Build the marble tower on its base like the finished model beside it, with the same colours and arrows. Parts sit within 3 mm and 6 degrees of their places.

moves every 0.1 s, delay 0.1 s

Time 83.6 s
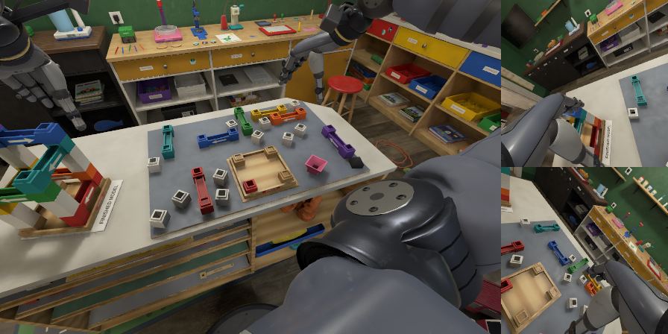C548 R531564372500600500432500573096t515488623i521606624m504606625r487607622l472604602e608522303 L414557335500600500568500427096t515512623i521394624m504394625r487393622l472396602e396537249 E458548

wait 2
Li501500500r500511501l500502501
Li502500500m501500500r500542494l502524507
Li502500500m502500500r502564467l506554496
Lr503551448l507561468
Lr502524456l504538454
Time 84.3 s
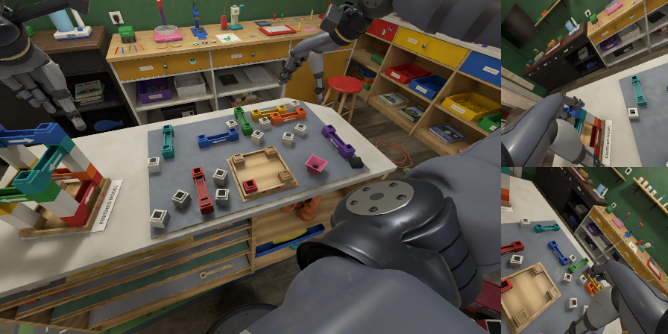C548 R531564372500600500432500573096t515488623i521606624m504606625r487607622l472604602e608522303 L414557335500600500568500427096t515512623i523395624m505394625r488437614l474422609e396537249 E458548

Lr501504479l502512463
Ll500500483
Lr500499495l501500494
hold
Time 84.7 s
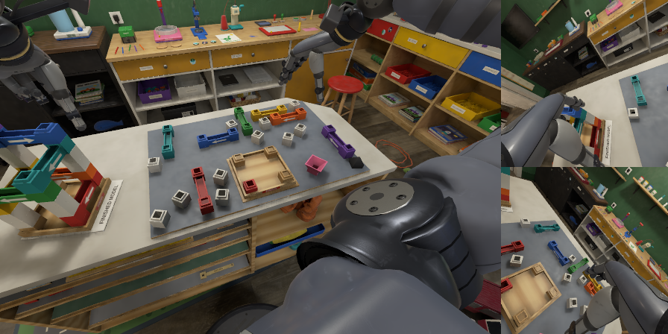C548 R531564372500600500432500573096t515488623i521606624m504606625r487607622l472604602e608522303 L414557335500600500568500427096t515512623i523394624m506394625r490461571l479461562e396537249 E458548

Ri501500500r500489501l500498501 Lr500500498
Ri502500500m501500500r500458494l502476507 Lr500500499
Rm502500500r502437467l506446496
Rm502500500r503449447l507439468
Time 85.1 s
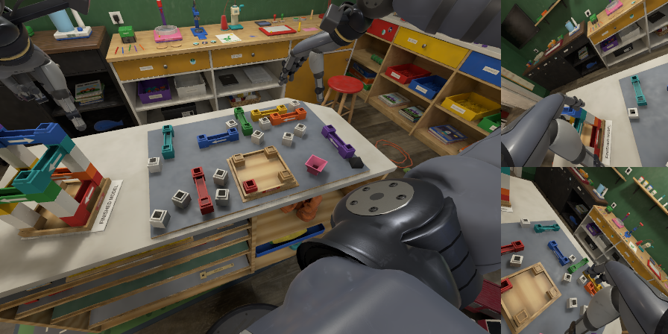C548 R531564372500600500432500573096t515488623i522605624m504606625r487591622l472598605e608522303 L414557335500600500568500427096t515512623i523394624m506394625r490460567l479461559e396537249 E458548

Ri501500500r502476456l505461455
Rr501496479l501489465
Rl500501483
Rt500501500i500499500m500499500r500501495
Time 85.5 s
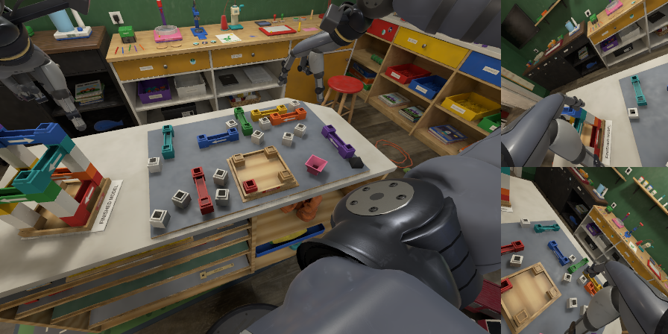C548 R531564372500600500432500573096t515488623i524605624m506606625r490539571l478538566e608522303 L414557335500600500568500427096t515512623i523394624m506394625r490460566l479461559e396537249 E458548

R501506504500499500500t500509501i500488501m500491500l501500497
R502516510500498500500t500511501i500485501m500488500
R499529516500496500500t500515501i500487500m500488500
R493540521500494500500t500512500i500489500m500488500
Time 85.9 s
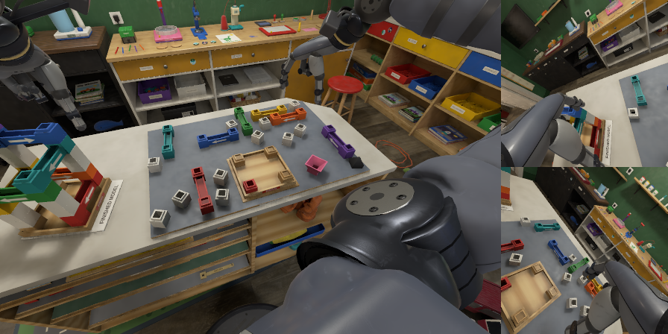C548 R531567374500600500431500572086t515495624i524595626m506599625r490540566l479539560e608524305 L414557335500600500568500427096t515512623i523394624m506394625r490460566l479461559e396537249 E458548

R481541516500494500500t500513500i500495500m500488500
R465533504500494500500t500506500i500494500m500489500
R454520492501494500500t500506500i500495500m500495500
R450509483501493500500i500498500m500499500l500500499
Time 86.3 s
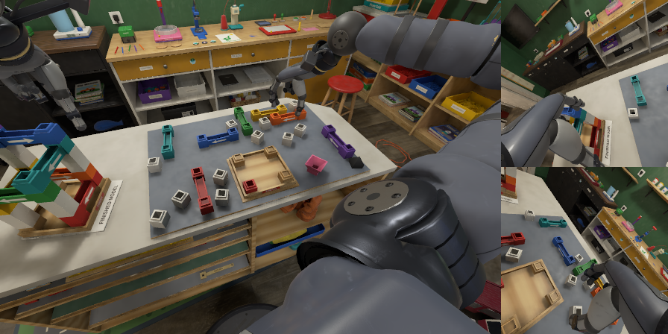C548 R523584380500600499424500565059t515510624i524585625m506584625r490540566l479539560e605532316 L414557335500600500568500427096t515512623i523394624m506394625r490460566l479461559e396537249 E458548

R451501478500493500500t501515499i500494500m500495499r500500498l500500498
R453496477500494500500t500504500i500497500m500497500r500500499l500500499
R454492476500495500500t500498500i500499500m500499500r500500501l500500501e458575539
R454489475500494500500i500502500r500500501l500500501e447559535
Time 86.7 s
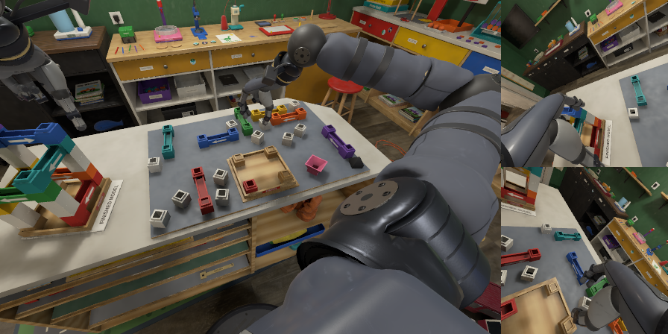C548 R501585371500600500418500557044t516520624i524579625m506579625r490540565l479539559e595554332 L414557335500600500568500427096t515512623i523394624m506394625r490460566l479461559e396537249 E458548

R452487472500493500500e442538531
R453487470500493500500e445520525
R460487474500494500500
R470490480500496500500
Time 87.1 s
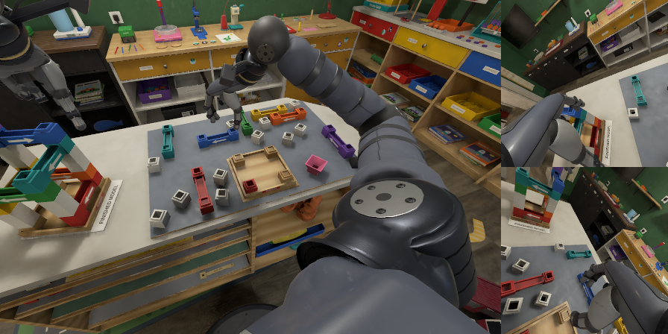C548 R481580359500600500413500550052t515513624i524581625m506580625r490540566l478539560e571573346 L414557335500600500568500427096t515512623i523394624m506394625r490460566l479461559e396537249 E458548

R482494488500497500500
R492497495
hold
hold
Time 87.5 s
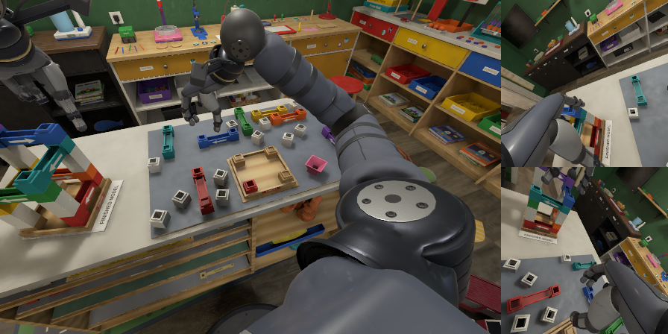C548 R472577353500600500411500545052t515513624i524581625m506580625r490540566l478539560e559574350 L414557335500600500568500427096t515512623i523394624m506394625r490460566l479461559e396537249 E458548

R501501500
R501498500 L500498500
R500492500e500492500 L500491499e500492500
R500483499e500483500 L500483499e500483500
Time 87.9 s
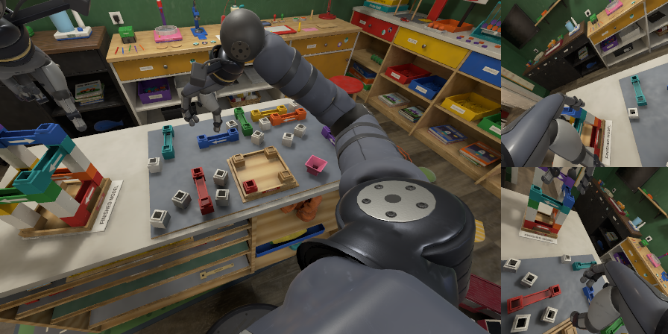C548 R472577353500600500411500545052t515513624i524581625m506580625r490540566l478539560e559574350 L414557335500600500568500427096t515512623i523394624m506394625r490460566l479461559e396537249 E458548

R500477499e500477500 L500477499e500478500
R500474499e498476501 L500474499e501476500
R500475500e498478501 L500475500e501477501
R500478500e500479500 L500478501e501479501
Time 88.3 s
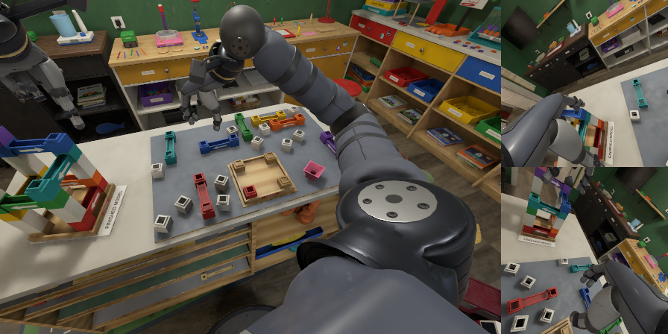C548 R472576353500600500411500545052t515513624i524581625m506580625r490540566l478539560e559574350 L414555335500600500568500427096t515512623i523394624m506394625r490460566l479461559e396536249 E458548

R500480500e501479500 L500480500e500480500
R500484500e502482499 L500484500e499482499
R500492500e503488499 L500492500e498489499
R500498500
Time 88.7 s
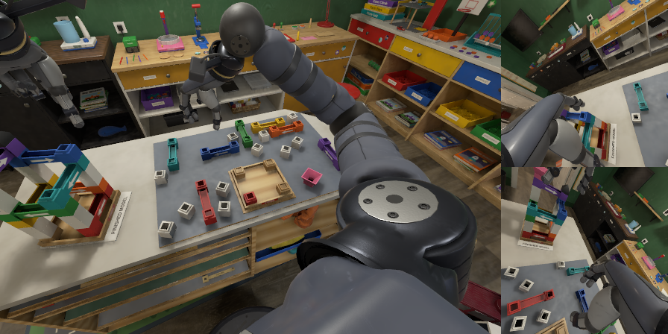C548 R472576353500600500411500545052t515513624i524581625m506580625r490540566l478539560e559574350 L414555335500600500568500427096t515512623i523394624m506394625r490460566l479461559e396536249 E458548

hold
hold
hold
hold
